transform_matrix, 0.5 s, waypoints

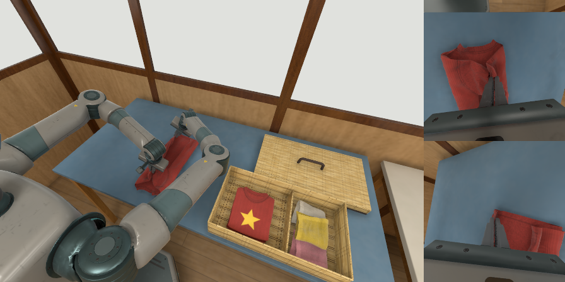R 778 46 816, 21 52 -83, 6 -85 -52, 4. L 486 20 835, 14 37 -92, -2 93 37, 4. Base. Camera 64 -476 1658, 64 26 -72, 38 -93 1
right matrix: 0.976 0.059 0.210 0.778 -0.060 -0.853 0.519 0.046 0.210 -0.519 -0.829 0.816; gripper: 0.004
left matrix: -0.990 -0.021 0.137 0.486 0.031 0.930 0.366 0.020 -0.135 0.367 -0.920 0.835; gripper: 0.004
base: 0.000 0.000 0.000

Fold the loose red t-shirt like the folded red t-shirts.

right matrix: 0.975 0.057 0.213 0.778 -0.065 -0.848 0.527 0.047 0.211 -0.528 -0.823 0.815; gripper: 0.000
left matrix: -0.990 -0.022 0.142 0.486 0.033 0.928 0.370 0.018 -0.140 0.371 -0.918 0.834; gripper: 0.000
